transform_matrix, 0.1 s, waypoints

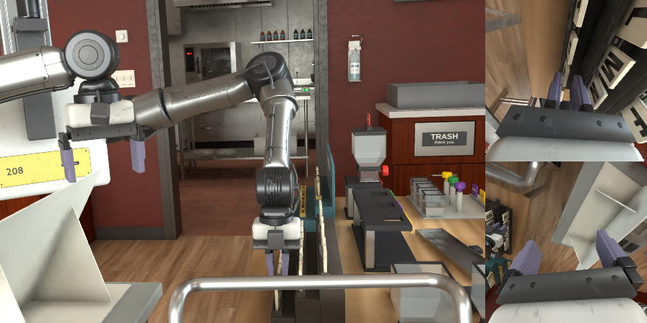R 552 46 357, 0 0 -100, 0 -100 0, 94. L 493 389 87, 1 0 -100, 57 82 0, 18. Base. Camera 1329 -110 508, -87 45 -19, 46 88 -5
right matrix: 1.000 0.000 0.000 0.552 0.000 -1.000 0.000 0.046 0.000 0.000 -1.000 0.357; gripper: 0.094
left matrix: -0.823 0.568 0.007 0.493 0.568 0.823 -0.002 0.389 -0.007 0.002 -1.000 0.087; gripper: 0.018
base: 0.000 0.000 0.000

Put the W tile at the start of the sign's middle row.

right matrix: 1.000 0.000 0.000 0.552 0.000 -1.000 0.000 0.045 0.000 0.000 -1.000 0.357
left matrix: -0.822 0.569 0.006 0.493 0.569 0.822 0.004 0.389 -0.003 0.006 -1.000 0.067
